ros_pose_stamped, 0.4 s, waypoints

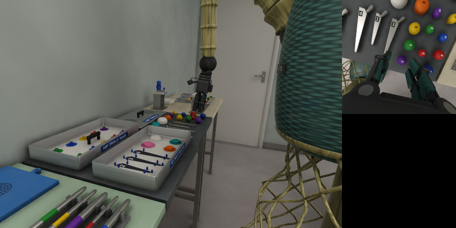R 435 -428 95, 13 -1 -99, -15 -99 -1, 48. Base. Camera 403 613 320, 17 -95 -25, -98 -18 4
pose: {position: {x: 0.4354, y: -0.4280, z: 0.0953}, orientation: {x: -0.995, y: 0.075, z: -0.064, w: 0.002}}
gripper: {position: 0.0478}
base: {forward: 0.0000, left: 0.0000, turn_left: 0.000}

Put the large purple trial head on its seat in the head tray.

pose: {position: {x: 0.4322, y: -0.4386, z: 0.0786}, orientation: {x: -0.995, y: 0.075, z: -0.064, w: -0.003}}
base: {forward: 0.0000, left: 0.0000, turn_left: -0.001}
